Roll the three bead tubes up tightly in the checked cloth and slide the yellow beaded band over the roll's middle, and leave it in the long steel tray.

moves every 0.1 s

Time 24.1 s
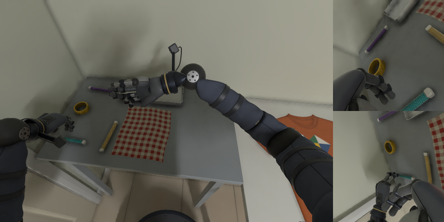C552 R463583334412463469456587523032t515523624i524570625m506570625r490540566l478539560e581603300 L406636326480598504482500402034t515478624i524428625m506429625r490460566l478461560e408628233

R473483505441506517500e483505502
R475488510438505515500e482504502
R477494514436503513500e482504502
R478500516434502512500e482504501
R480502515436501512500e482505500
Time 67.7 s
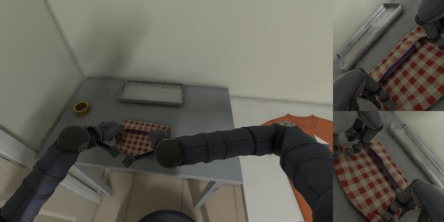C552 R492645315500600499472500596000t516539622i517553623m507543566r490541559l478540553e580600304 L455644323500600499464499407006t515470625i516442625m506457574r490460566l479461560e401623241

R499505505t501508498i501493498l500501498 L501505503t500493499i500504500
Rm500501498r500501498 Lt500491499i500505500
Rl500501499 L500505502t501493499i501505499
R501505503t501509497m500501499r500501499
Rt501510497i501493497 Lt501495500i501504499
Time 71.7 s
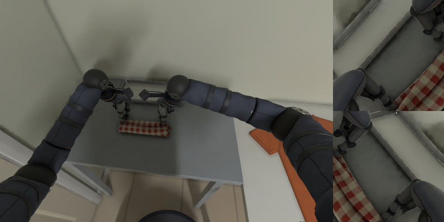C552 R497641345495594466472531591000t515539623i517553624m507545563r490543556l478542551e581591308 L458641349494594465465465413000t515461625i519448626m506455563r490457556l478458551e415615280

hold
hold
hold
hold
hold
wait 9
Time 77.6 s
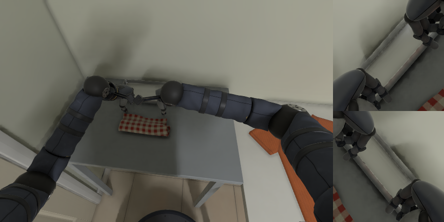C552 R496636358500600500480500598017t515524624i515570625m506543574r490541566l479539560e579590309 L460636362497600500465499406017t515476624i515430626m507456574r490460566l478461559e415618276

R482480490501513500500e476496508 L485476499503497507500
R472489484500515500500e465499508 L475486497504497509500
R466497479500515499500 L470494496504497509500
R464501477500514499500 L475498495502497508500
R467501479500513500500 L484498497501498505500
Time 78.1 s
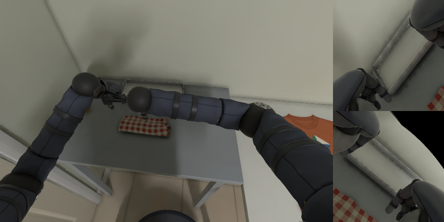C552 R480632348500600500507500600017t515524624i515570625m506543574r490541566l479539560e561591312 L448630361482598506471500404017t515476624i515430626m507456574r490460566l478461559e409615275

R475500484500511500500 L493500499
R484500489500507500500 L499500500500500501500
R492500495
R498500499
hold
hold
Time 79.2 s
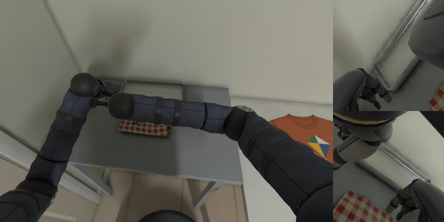C552 R473632344500600500516500599017t515524624i515570625m506543574r490541566l479539560e550593311 L446630361481598506471500404017t515476624i515430626m507456574r490460566l478461559e418621273

Le536514496
Le534511497
hold
Le507502499
hold
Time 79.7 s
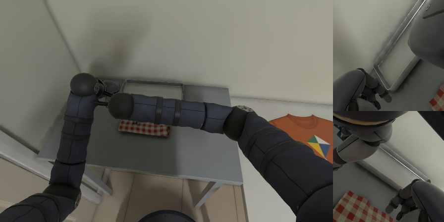C552 R473632344500600500516500599017t515524624i515570625m507543574r490541566l479539560e550593311 L446630360480598506471500404017t515476624i515430626m507456574r490460566l478461559e431626271

hold
hold
L494500509500502501500e489495506
L486501518501504502500e484491511
L477502523502505504500
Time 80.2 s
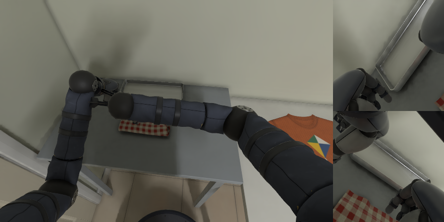C552 R473632344500600500516500599017t515524624i515570625m506543574r490541566l479539560e550593311 L443630364479598507468500405017t515476624i515430626m507456574r490460566l478461559e427624274

L471502521503505507500
L465502514504503510500
L461502507506502513500
L460502501506502514500
L462502496506501514500
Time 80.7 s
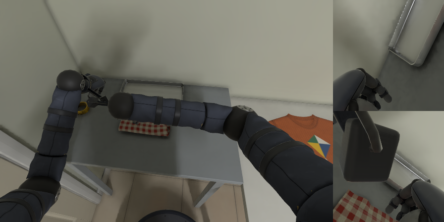C552 R473632344500600500516500599017t515524624i515570625m506543574r490541566l479539560e550593311 L423631371461591516462500407017t515476624i515430626m507456574r490460566l478461559e416621273

L464503493506502515500
L466502491506503514500
L474501491505502511500
L483501493504501507500
L492501496502500504500
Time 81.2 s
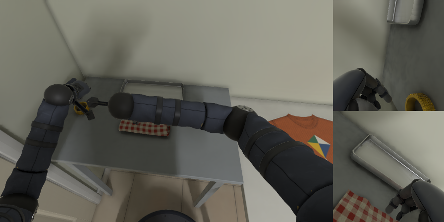C552 R474632344500600500516500599017t515524624i515570625m506543574r490541566l479539560e550593311 L407632368443578526459500409017t515476624i515430626m507456574r490460566l478461559e407621262

hold
L500500500
hold
hold
L500499500t500504501i500495501m499500504r500500501
Lt499515502i500484502m499497521r499501514l501502505
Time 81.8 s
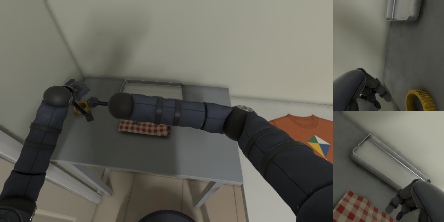C552 R474632344500600500516500599017t515524624i515570625m507543574r490541566l479539560e550593311 L406632367441577526460500408021t515478625i515427626m506457577r490460567l478461560e406621261

Lt500527501i502476501m498475543r498489539l501500525
Lt500530498i505473498m497452544r497460553l497477546
Lt501522496i506480496m499443527r498436539l492441538
Lt500511497i504489497r499452516l492438516
Lm501481501r500476500l497463498
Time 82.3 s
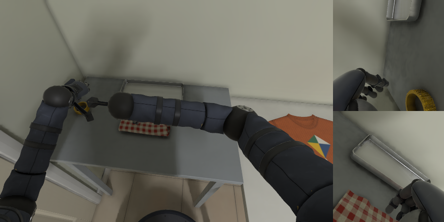C552 R473632344500600500516500599017t515524624i515570625m507543574r490541566l479539560e550593311 L406632367441577526460500408096t515511623i521398625m504397626r487403623l472404606e406621262

Lm500494500r500488498l500487495
Ll500494497
Ri500501501
Rt500493502i500509502m499501506
Rt500480502i502521502m498511531
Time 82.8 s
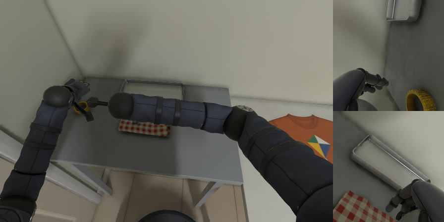C552 R473632344500600500516500599025t514520625i515576627m506543579r490541566l479539560e550593311 L406632367441577526460500408096t515512623i521397625m504394626r487393622l472396603e406621262

Rt501473500i506529499m498539547
Rt501474498i508525497m499553541
Rt500481497i506515497m502549519
Rt500490498i503506499m502528503
Ri501502500m501513499
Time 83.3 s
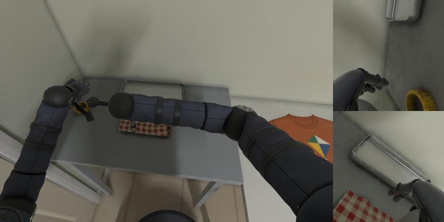C552 R473632344500600500516500599096t515488623i523606624m506603626r490541566l479539560e550593311 L406632367441577526460500408096t515512623i521397625m504394626r487393622l472396603e406621262

hold
Rm500502500
hold
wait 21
R497502501t500504501i500496501m500496500 L500503500
R493505502i500495501m500495500e493498500 L500507499
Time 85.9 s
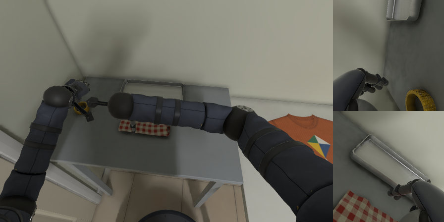C552 R473632344500600500516500599096t515489623i523603625m506606626r490541566l479539560e549593311 L406632367441577526460500408096t515512623i521396625m504394626r487393622l472396602e406621261

R489508503500499500500t500506501i501497500e491492503 L500510499
R487510504t500503501i501503499m501500500e490489504 L500512499
R488512504500499500500t500508502i500504499m500498500r500500499l500500499e490489504 L500513499
R491513503t500501500i500505498m500497500r500499500l501500500e492491503 L500512499
R496515501500499500500t500504501i500505499m500498500e496498500 L500512500
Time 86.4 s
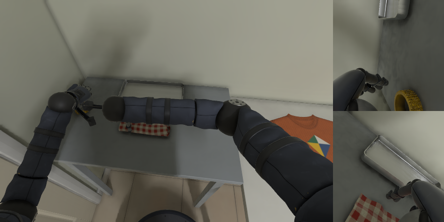C552 R467639346501600500514499599087t515497625i523598627m506601625r490540566l479539559e544589312 L406639367441577526460500408096t515512623i521396625m504394626r487393622l472396602e407623259

R499516500t500510501i500499500m500495500r500500498l500500498e499504498 L501512500
R500514500t500519501i500494501m500491500r500500497l500500497 L501510500
R500509500i500494501m500493500r500500497 L500507500
Rt500491499i500504499m500500499r500500502l500500502
Rt500481498i501506498m500507500r500500502l500500502
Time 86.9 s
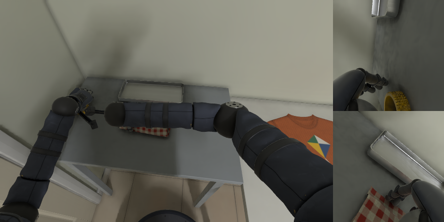C552 R467644346501600500513500599068t515510626i523595627m506593625r490540564l479539557e544590312 L406643367442577526460500408096t515512623i521396625m504394626r487393622l472396602e408623258

R501502500t500479497
Rt500485496i500501499r500500501l500500501
Rt500491497
Rt500501500
R500500500t500505502m500501500 Lt502492502i500497499m500505500r500503500l501504502
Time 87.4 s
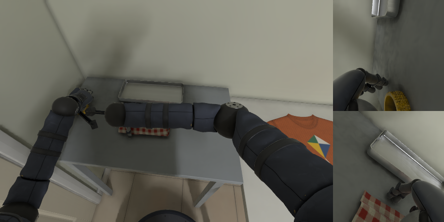C552 R467645346501600501514499599096t515488623i524599625m506599625r490540566l479539559e544590311 L406643367441577526460500408096t515512623i521396625m504394626r487393622l472396602e408623258

Rt500506502 Lt503484502i501500500m500513501r500507501l500507504
Lt504471503i501513503m499513501r500507501l500508504
Rm500501500 Lt502474502i503513503m498508502r500507501l500506503
Lt502478501i503513503m498507502r500505500
Rm500501500 Lt502480499i501513501m499507502r500504500
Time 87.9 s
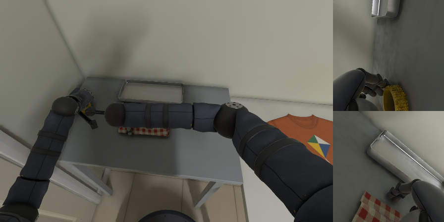C552 R467645346501600500514499599090t515494625i523599625m506599625r490540566l479539559e544590311 L406643367441577526460500408058t519481627i523407627m502408628r487403623l472407608e408623258

Lt502479498i500513501m500509501r500503499
Lt502476496i500513501m501509500r500503499
Lm501510500r500503499
Lt502478496m501510500r500503499
Lt502479496
Rm500499500 Li499514501m501508499
Lm501507499
hold
R500501500
R500502500
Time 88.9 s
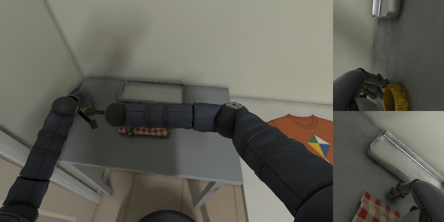C552 R467645346501600501514499599090t515494625i523599625m506599625r490540566l479539559e544590311 L406643367441577526460500408051t519477627i525407627m502415630r487409621l472408608e408623258

R500504500
hold
hold
R500504500t500503500i500496500m500496500
R500504499499500500500t500511500i500488500m500488500
R500504497t500512500i500488500m500487500
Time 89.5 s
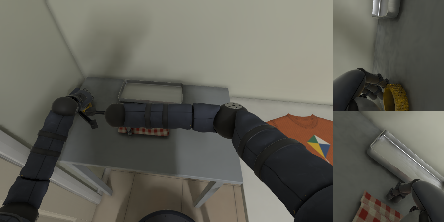C552 R466645346501600501514499599084t515497624i523594625m506597625r490540566l479539559e543591311 L406643367441577526460500408051t519477627i525407627m502415630r487409621l472408608e408623258

R500503496t500512500i500489500m500487501
R500504497t500512500i500488500m500488501
R500504497t500512500i500488500m500488500
R500504496t500512500i500488500m500488500
R500503497t500511500i500489500m500488500
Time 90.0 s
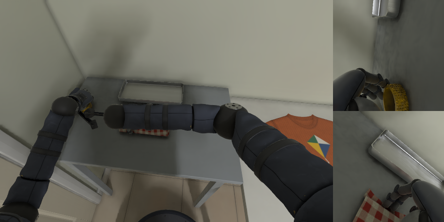C552 R466645345500600501514499599052t515510624i524577626m506578625r490540566l479539559e543591311 L406643367441577526460500408051t519477627i525407627m502415630r487409621l472408608e408623258

R501503498t500511500i500495500m500490500
R500503497t500511500i500494500m500495500
R500503496t500504500i500497500m500499500
R500503496t501509498i499491498m500494498r500500499l500500499
R500503496t502519496i499485497m500488497r500500497l501500497
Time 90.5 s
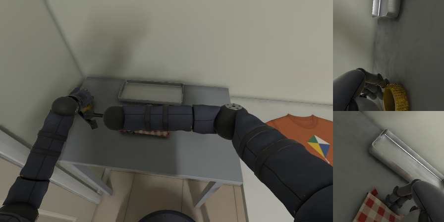C552 R466644343500600501514499599041t515517625i524573626m506572626r490540566l478539559e543591311 L406643367442577526460500408051t519477627i525408627m502415630r487409621l472408608e408623258

R500503497t502527493i498482495m500485495
R500503497r500500497l501501497
R499502498t501516496i499491498m500492498r500500497l500500498
R499501497t500508498i500494499m500496500l500500498
R499502498t500505499i500495500m500498501r500500497l500500498
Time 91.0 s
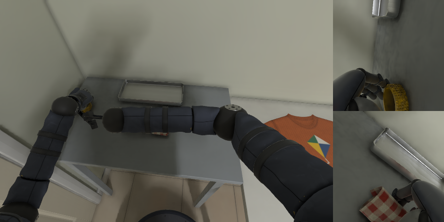C552 R466645342501600500514500599013t516532622i523561624m507559623r491540561l479540555e543592311 L406643367442577526460500408051t519477627i525408627m502415630r487409621l472408608e408623258

R500503499t500500501i500496500m500500501r500500497l500501498
Rt499493502i500500501m500503502l500501498
Rt499495502i500499501m500502502r499502500l500501500
Rm500500501r499501503l500499503
Rr500500504l500499504
